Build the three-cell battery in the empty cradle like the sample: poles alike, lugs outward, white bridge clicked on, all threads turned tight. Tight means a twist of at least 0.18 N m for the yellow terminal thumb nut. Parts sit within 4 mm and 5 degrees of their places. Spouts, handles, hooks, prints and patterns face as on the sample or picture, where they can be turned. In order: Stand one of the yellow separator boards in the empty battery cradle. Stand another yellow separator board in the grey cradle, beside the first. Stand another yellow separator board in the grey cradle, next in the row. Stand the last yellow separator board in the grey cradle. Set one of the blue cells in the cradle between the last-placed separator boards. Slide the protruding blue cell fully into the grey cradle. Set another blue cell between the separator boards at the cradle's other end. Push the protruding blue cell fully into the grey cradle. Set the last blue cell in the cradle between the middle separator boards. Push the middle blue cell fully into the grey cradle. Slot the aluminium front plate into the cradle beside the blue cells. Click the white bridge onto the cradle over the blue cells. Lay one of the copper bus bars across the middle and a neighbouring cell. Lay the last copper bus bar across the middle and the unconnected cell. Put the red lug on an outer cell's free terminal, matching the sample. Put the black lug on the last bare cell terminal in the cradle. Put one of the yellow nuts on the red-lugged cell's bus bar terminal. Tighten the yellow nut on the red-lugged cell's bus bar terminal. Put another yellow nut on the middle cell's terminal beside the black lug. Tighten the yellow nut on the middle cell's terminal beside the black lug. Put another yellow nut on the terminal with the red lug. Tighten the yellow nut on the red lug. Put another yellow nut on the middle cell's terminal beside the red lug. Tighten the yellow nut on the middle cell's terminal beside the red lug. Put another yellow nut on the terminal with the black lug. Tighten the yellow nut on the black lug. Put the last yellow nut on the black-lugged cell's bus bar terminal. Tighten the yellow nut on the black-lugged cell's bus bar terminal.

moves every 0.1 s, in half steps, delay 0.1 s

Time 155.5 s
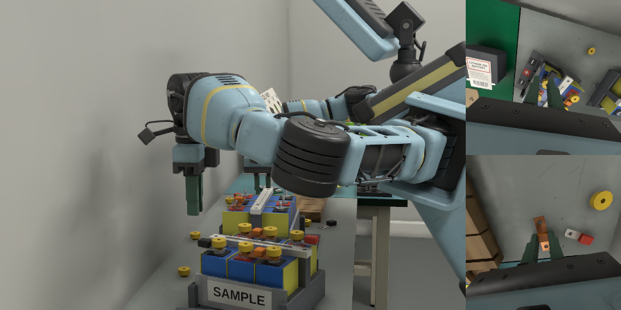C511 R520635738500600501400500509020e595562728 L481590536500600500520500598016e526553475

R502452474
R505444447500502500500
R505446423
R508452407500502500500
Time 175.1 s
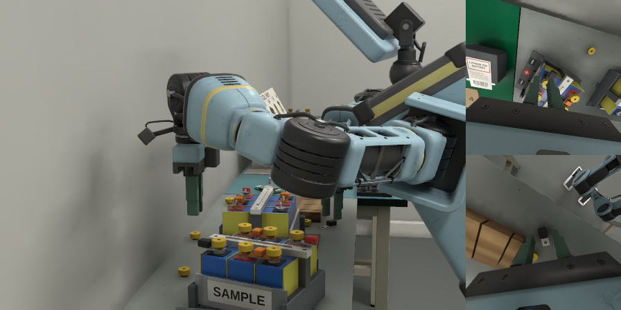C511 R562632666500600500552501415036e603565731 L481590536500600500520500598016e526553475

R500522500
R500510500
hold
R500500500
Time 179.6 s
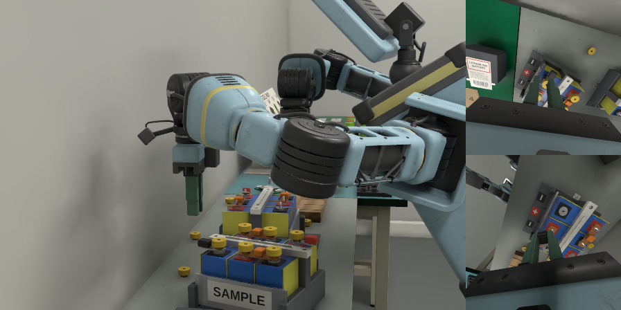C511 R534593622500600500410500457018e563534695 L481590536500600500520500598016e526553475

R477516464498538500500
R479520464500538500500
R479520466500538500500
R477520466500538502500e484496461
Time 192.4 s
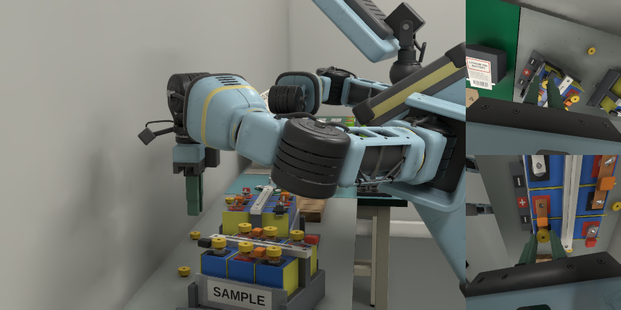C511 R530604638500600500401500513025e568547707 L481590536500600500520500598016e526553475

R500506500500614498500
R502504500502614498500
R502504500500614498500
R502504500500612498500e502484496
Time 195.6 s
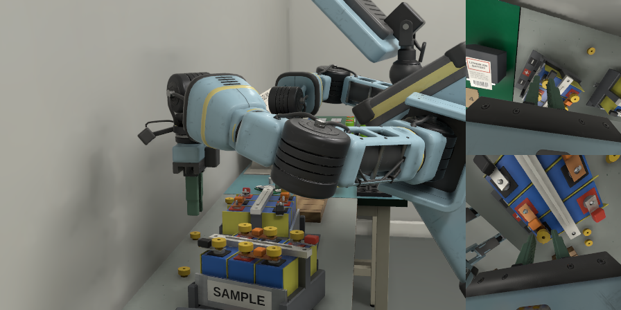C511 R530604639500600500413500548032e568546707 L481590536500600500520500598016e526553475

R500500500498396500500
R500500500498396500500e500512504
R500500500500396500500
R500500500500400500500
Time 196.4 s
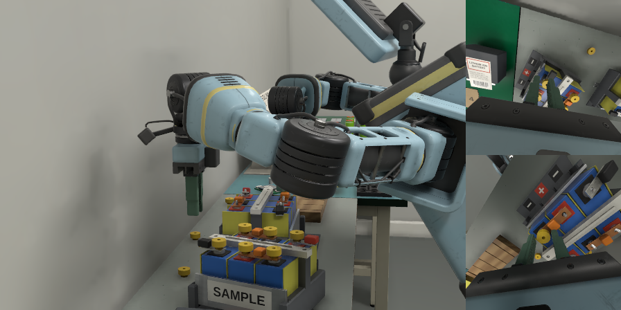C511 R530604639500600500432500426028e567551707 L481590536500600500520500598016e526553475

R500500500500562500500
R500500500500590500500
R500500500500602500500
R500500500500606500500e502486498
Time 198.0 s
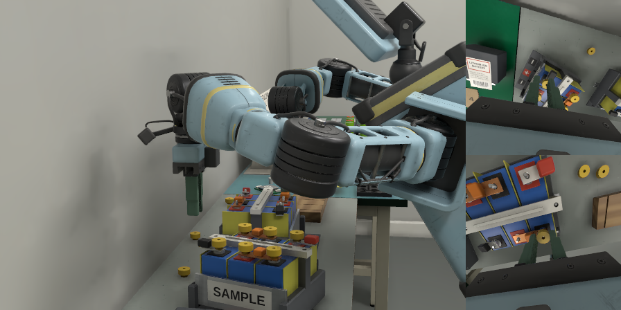C511 R530605639499600500531500595025e569541706 L481590536500600500520500598016e526553475

R502500500500606498500
R502500500502604498500
R502500500502604498500
R502500498502600498500
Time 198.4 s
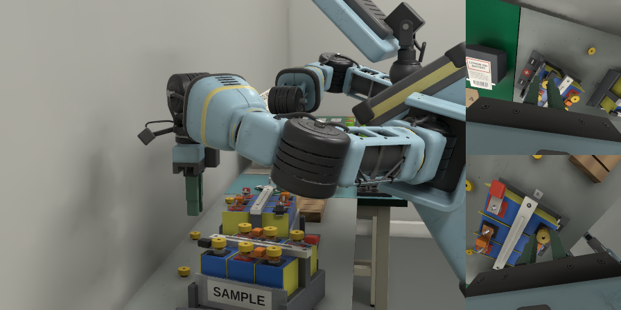C511 R530605639500600500589501546025e570537705 L481590536500600500520500598016e526553475

R502500498500578498500e501482492
R502500500500550498500
R500500500500524498500
hold
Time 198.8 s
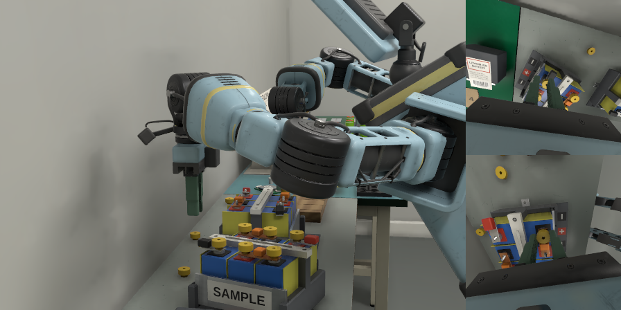C511 R530605639499600500600501490025e570534704 L481590536500600500520500598016e526553475

hold
hold
R500498500500484498500
R500498500500464498510
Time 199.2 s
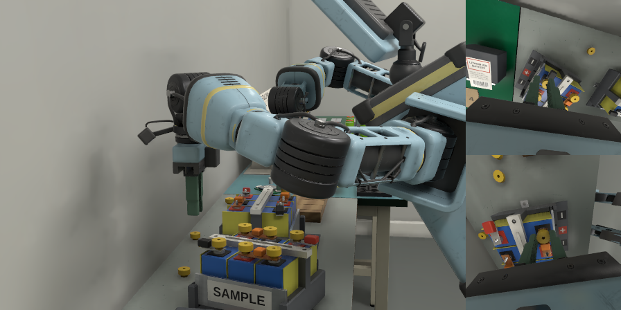C511 R530605638499600500599501488025e570534704 L481590536500600500520500598016e526553475

R500498500500436500507
R500500500500412500500
R500500500500398500500
R500500500500396500500e498512504
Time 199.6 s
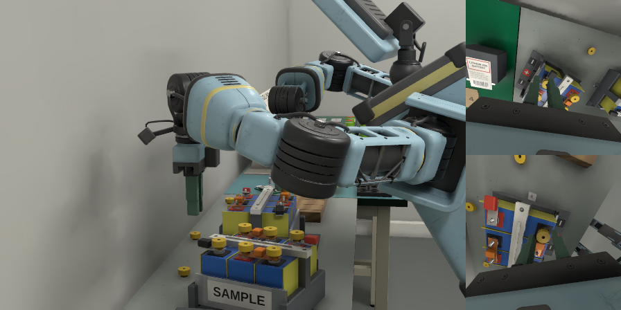C511 R530604638500600500592500540032e570537704 L481590536500600500520500598016e526553475

R500500500500396500500
R500502500500396500500
R500502500500396500500
R500500500498396500500e498516504
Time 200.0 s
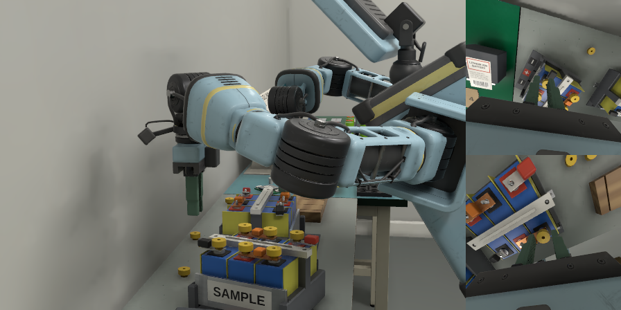C511 R530604638500600500538500592032e569540705 L481590536500600500520500598016e526553475

R500500500500394500500
R500498500500394500500
R500500500500396500500e498512502
R500500502498396500500
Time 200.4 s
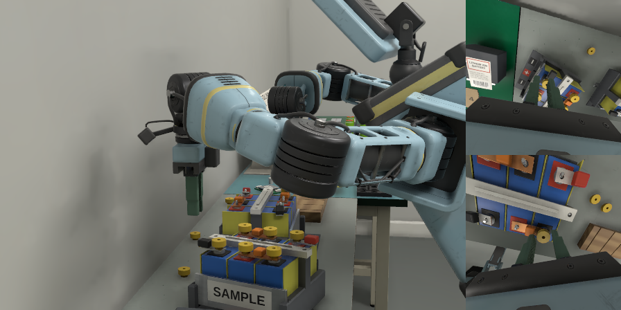C511 R530604638500600500462500593032e568544706 L481590536500600500520500598016e526553475

R500500500498396500500
R500500500500396500500e498508500
R500500500500396502500
R500500500500396500500
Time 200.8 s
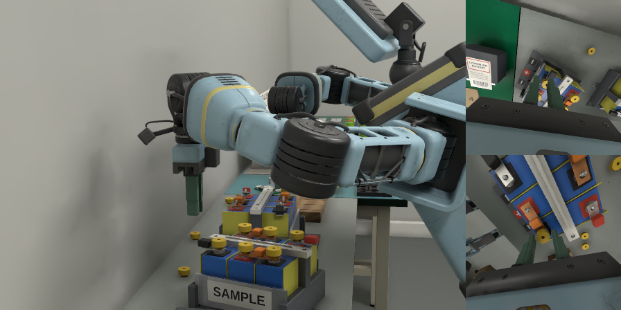C511 R530604639500600500408500540032e568546706 L481590536500600500520500598016e526553475

R500500500500396500500
R500500500498396500500e500508502
R500500500498396500500
R500500500500400500500
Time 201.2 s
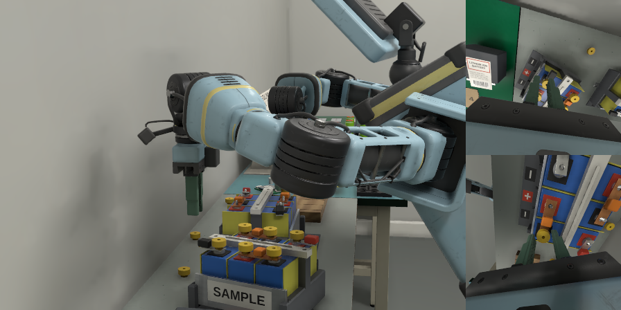C511 R530604639500600500406500465032e568549707 L481590536500600500520500598016e526553475

R500502500500422500500
R500500500500452500468
R500500500500492500500
R500500500500526500500
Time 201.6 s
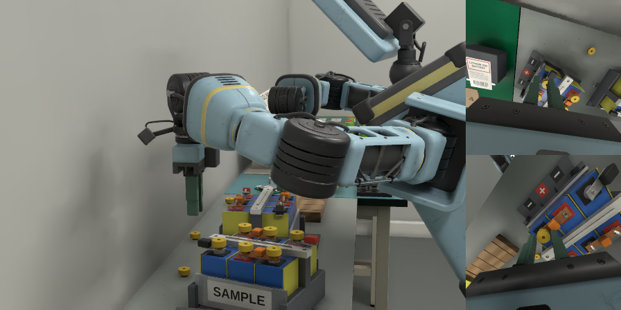C511 R530604638500600500433500426026e567551707 L481590536500600500520500598016e526553475

R500500500500562500500e500488500
R500500500500590500500
R500500500500604500500
R500500500500604500500
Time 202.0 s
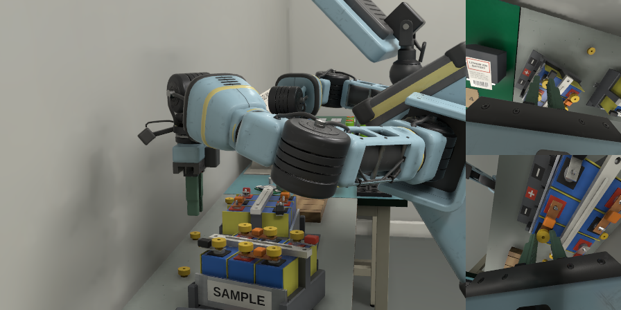C511 R530604639500600500405500467025e568549707 L481590536500600500520500598016e526553475

R500500500500604500500e502486498
R500500500500604500500
R500500500500604498500
R500500500500604498500e499484494
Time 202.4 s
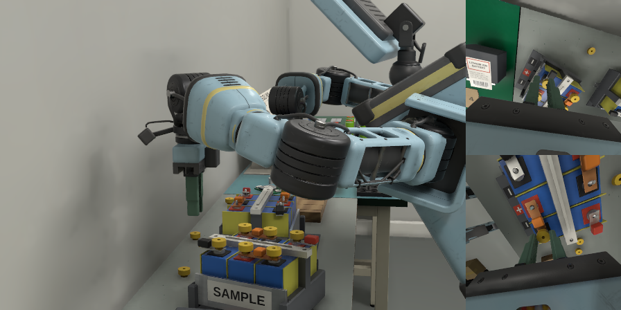C511 R530604639499600500410500543025e568547707 L481590536500600500520500598016e526553475

R500500500500606498500
R500500500500604500500
R500500500500604500500
R500500500500604498500e501480494
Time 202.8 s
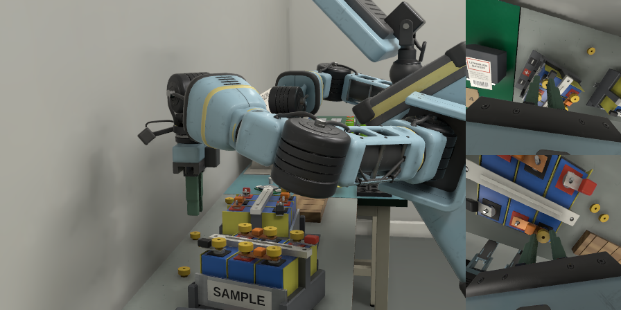C511 R530604639499600500465500594025e569544706 L481590536500600500520500598016e526553475

R500500500500606498500
R500500500500606500500
R500500500502604500500
R500500500502604498500
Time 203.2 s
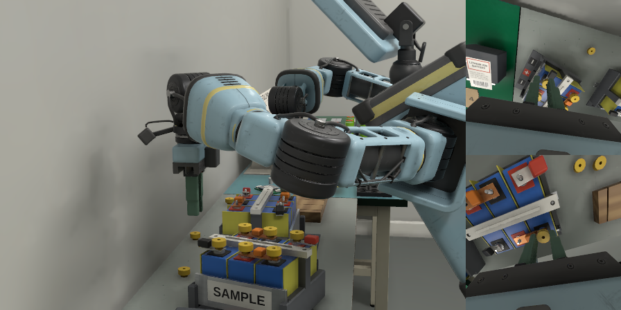C511 R530604638500600500541500591025e569541706 L481590536500600500520500598016e526553475

R500500500500604498500
R500500500502604498500e504478496
R500500500502604498500
R500500500502600498500
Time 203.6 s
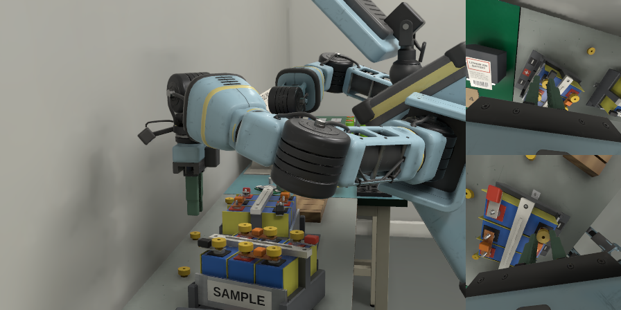C511 R530604638500600500593501537025e570538705 L481590536500600500520500598016e526553475

R500500500502576498500
R500500500500550498500
R500500500500524498500
R500500500500508500500
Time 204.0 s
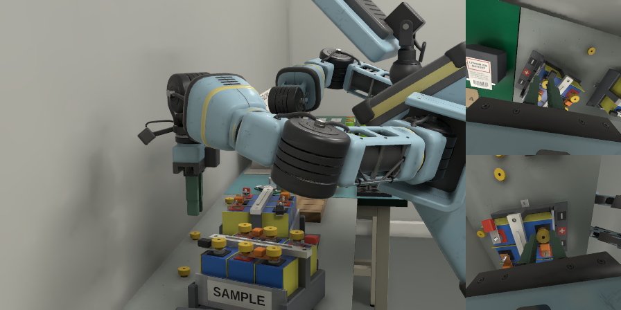C511 R530604638499600500599501488025e570535704 L481590536500600500520500598016e526553475

hold
hold
R500500500500484500500
R500500500500464500510
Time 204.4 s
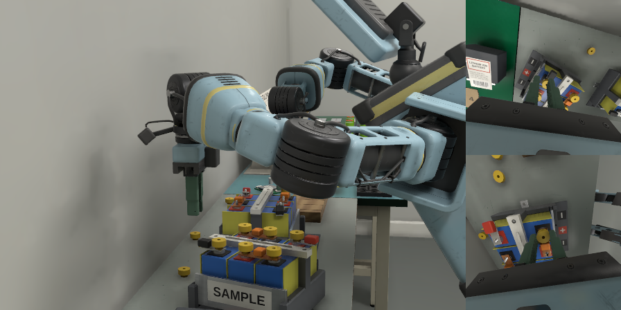C511 R530604638499600500599501488025e570535704 L481590536500600500520500598016e526553475

R500500500500434500508e498508502
R500500500500410500500
R500500500498398500500
R500500500500394500500
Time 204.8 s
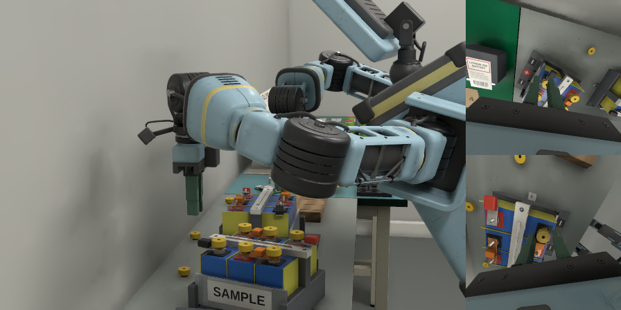C511 R530604638500600500592500540033e569536704 L481590536500600500520500598016e526553475

R500500500500394500500e498510502
R500500500500394500500
R500500500500394500500
R500500500500394500500
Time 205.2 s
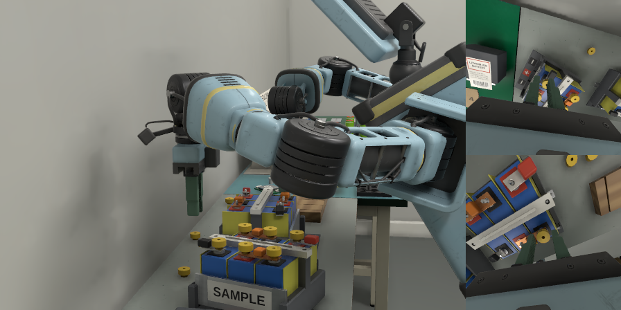C511 R530604638500600500537500593033e569540705 L481590536500600500520500598016e526553475

R500500500498394500500
R498500500498394500500e501512506
R500500500500394502500
R500500500500394502500
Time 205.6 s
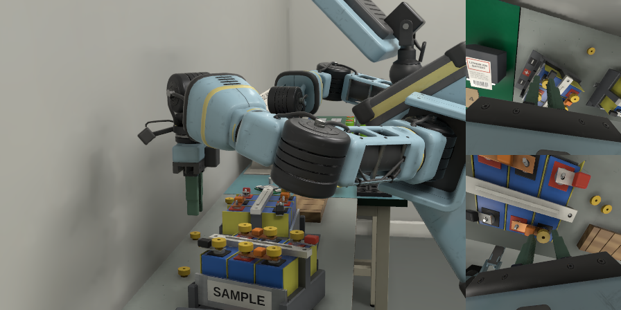C511 R530604639500600500460500592033e568544706 L481590536500600500520500598016e526553475

R500502500500394500500
R500500500500396500500e498510500
R500500500500396500500
R500500500500394500500
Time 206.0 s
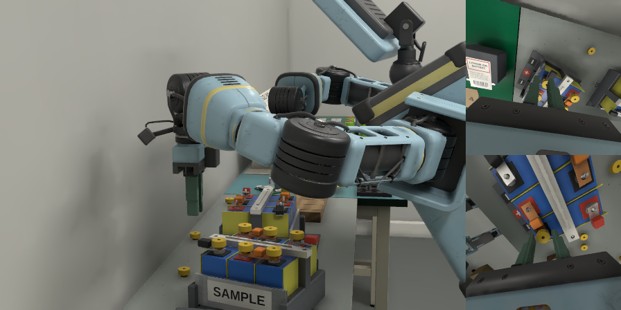C511 R530604638500600500407500538033e568547706 L481590536500600500520500598016e526553475

R500500500498394500500e500508502
R500500502500394500500
R500500500500394500500
R500500500500394500500
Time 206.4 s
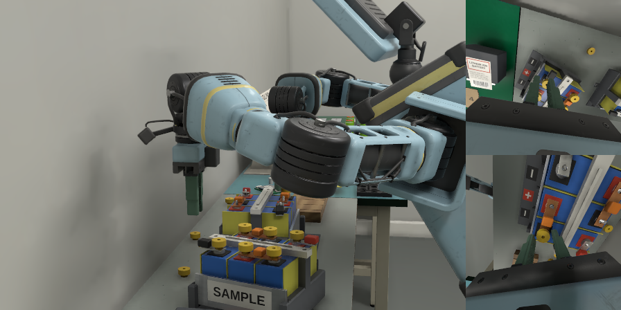C511 R530604639500600500408500461033e568549707 L481590536500600500520500598016e526553475

R500500500500394500500
R500500500500398500500e500504502
R500500500500422500500
R500500500500454500467
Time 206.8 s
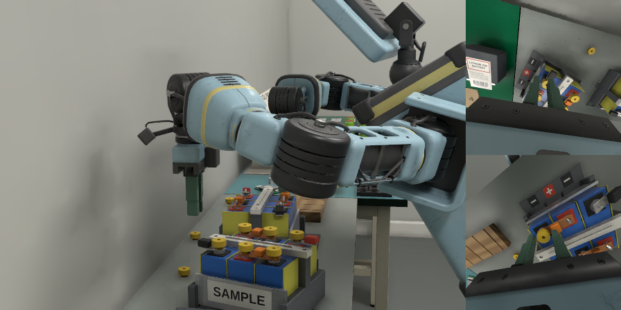C511 R530604638500600500459500409033e567551707 L481590536500600500520500598016e526553475

R500500500500492500500
R500500500500526500500
R500500500500562500500
R500500500500590500500
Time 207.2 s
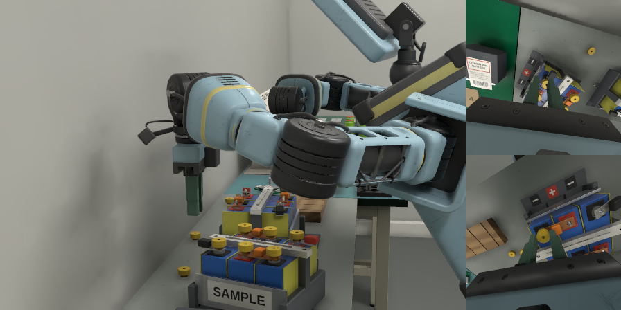C511 R530604638500600500457500410025e567551707 L481590536500600500520500598016e526553475

R500500500500602500500e502486502
R500500500500604500500
R500500500500604500500
R500500500500606500500
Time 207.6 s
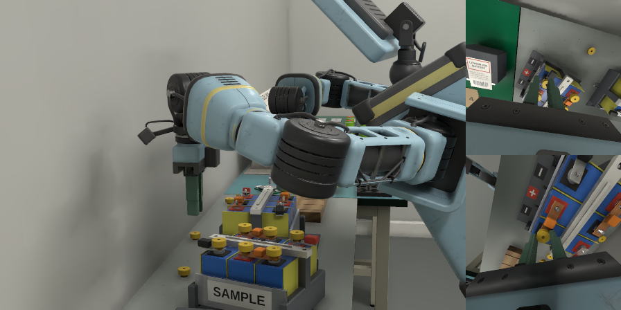C511 R530604639500600500407500462025e568549707 L481590536500600500520500598016e526553475

R500500500500606498500e502484498
R500500500500604498500
R500500500500604500500
R500500500500604498500
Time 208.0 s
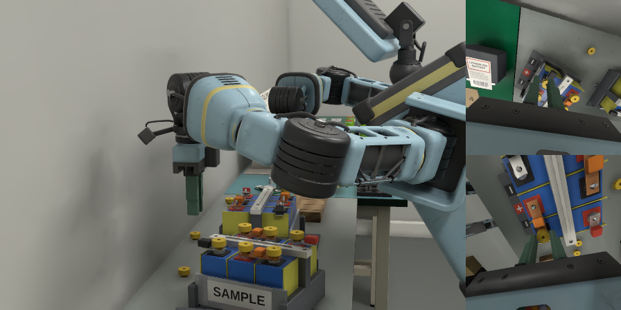C511 R530605639499600500408500538025e568547707 L481590536500600500520500598016e526553475

R500500500500604498500
R500500500502606498500e502484498
R500500500500606498500
R500500500500604500500
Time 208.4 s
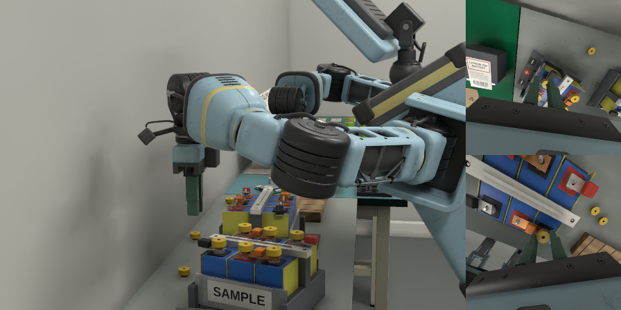C511 R530605639500600500461500592025e568545706 L481590536500600500520500598016e526553475

R500500500500604500500e501480494
R500500500500604500500
R500500500500604498500
R500500500500604498500
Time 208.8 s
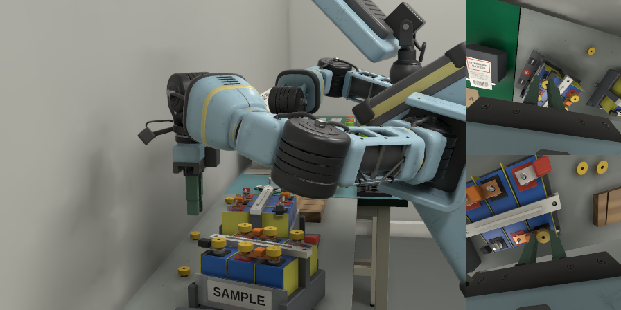C511 R530605639500600500536500593025e569541706 L481590536500600500520500598016e526553475

R500498500500606500500
R500498500502600500500e501482494
R500498500502578500500
R500498500500550500500
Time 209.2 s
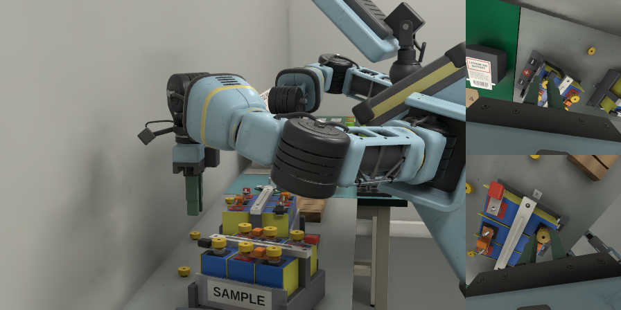C511 R530605639500600500589500545025e569538705 L481590536500600500520500598016e526553475

R500498500500524498500
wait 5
R500496500
hold
hold
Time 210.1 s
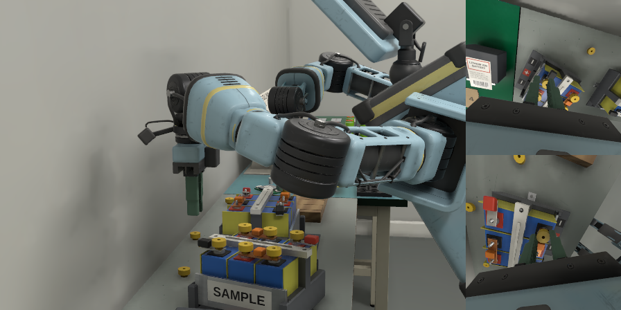C511 R530605639500600499595500530025e570537705 L481590536500600500520500598016e526553475

R500496500502526500500
R500496500502548500500
R500496500500536500500
hold
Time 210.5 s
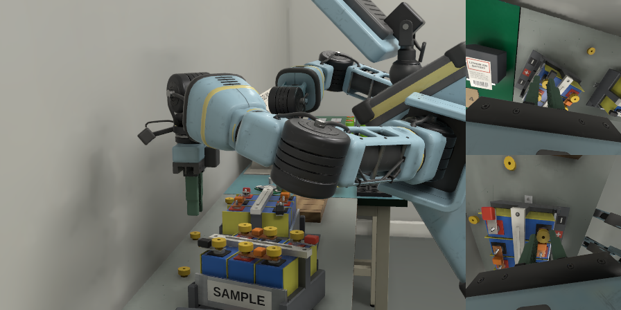C511 R530605639499600500600501510025e570536704 L481590536500600500520500598016e526553475

hold
R500496500500484500500e500494496
R500496500500464500510
R500496500500436500507
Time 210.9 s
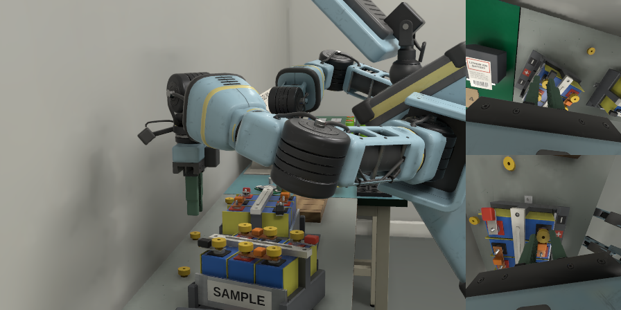C511 R530605639499600500599501516025e570536704 L481590536500600500520500598016e526553475

R500496500500410500500
R502502500500398500500
R500502500500396500500e496516502
R500500500500394500500
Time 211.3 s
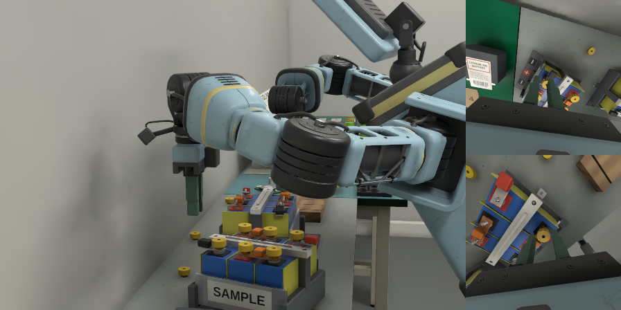C511 R530604638500600500569500573032e569539705 L481590536500600500520500598016e526553475

R500500500500394500500
R500502500500396500500e498514504
R500500500500396500500
R500500500500396500500
